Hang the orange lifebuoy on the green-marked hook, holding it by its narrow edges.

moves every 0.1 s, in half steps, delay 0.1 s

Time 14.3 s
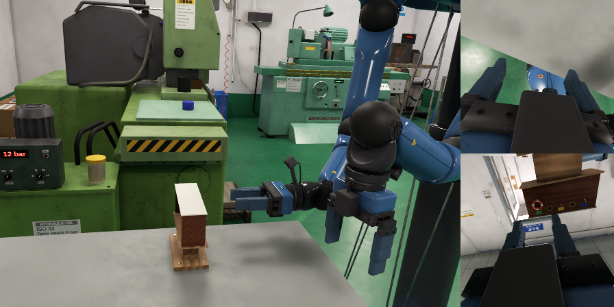C518 R505595449402500479521500402044e599568527 L556591387500600500454500589094e620557429

hold
hold
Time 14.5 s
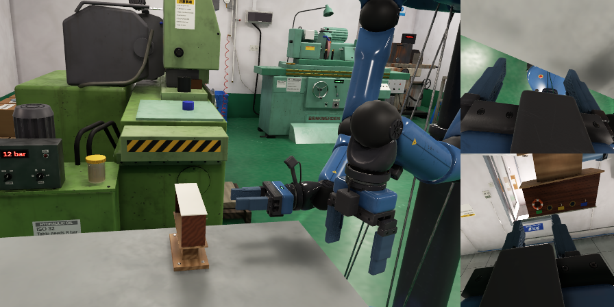C518 R505594449402500479521500402044e599568527 L556591387500600500454500589094e620557429

hold
hold
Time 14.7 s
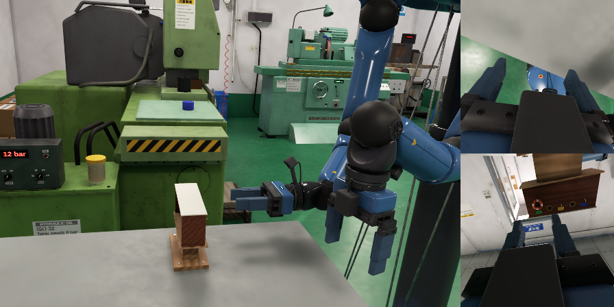C518 R505595449402500479521500402044e599568527 L556591387500600500454500589094e620557429

hold
hold
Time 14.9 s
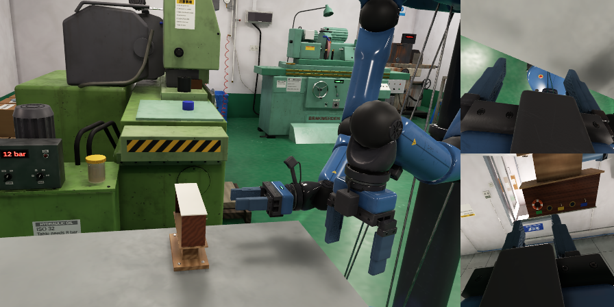C518 R505595449402500479521500402044e599568527 L556591387500600500454500589094e620557429

hold
hold
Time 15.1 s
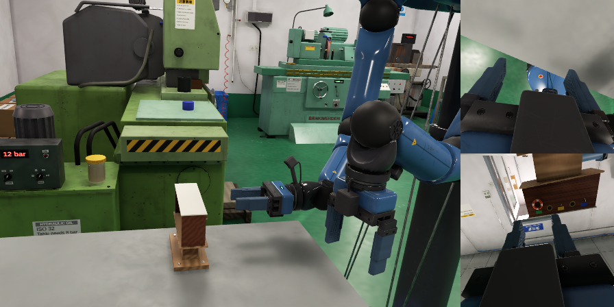C518 R505594449402500479521500402044e599568527 L556591387500600500454500589094e620557429

hold
hold
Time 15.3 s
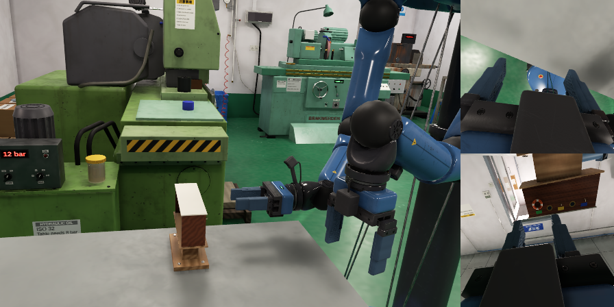C518 R505595449402500479521500402044e599568527 L556591387500600500454500589094e620557429

done
